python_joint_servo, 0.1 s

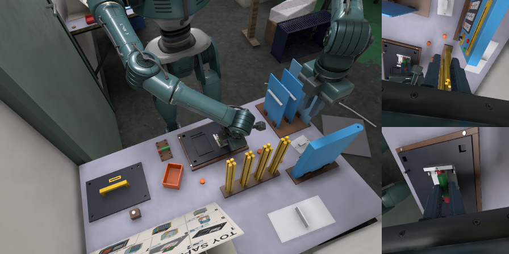R joints 74 -3 -109 46 -71 81 -44, 449 11 65, -39 -1 -92, 92 1 -39, 13. L joints 103 28 -109 69 105 -81 130, 575 189 277, 1 -1 -100, 100 4 1, 18. Torso joints 473. Base. Camera 843 -202 768, -57 13 -81, 35 93 -10
right.servo_j([1.296, -0.060, -1.909, 0.801, -1.238, 1.421, -0.763])
right.gripper.move(0.013)
left.servo_j([1.790, 0.488, -1.909, 1.203, 1.837, -1.419, 2.277])
left.gripper.move(0.018)
torso.move(0.473)
base.move(0.000, 0.000, 0.000)

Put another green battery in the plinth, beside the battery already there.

right.servo_j([1.292, -0.061, -1.910, 0.795, -1.242, 1.412, -0.765])
right.gripper.move(0.008)
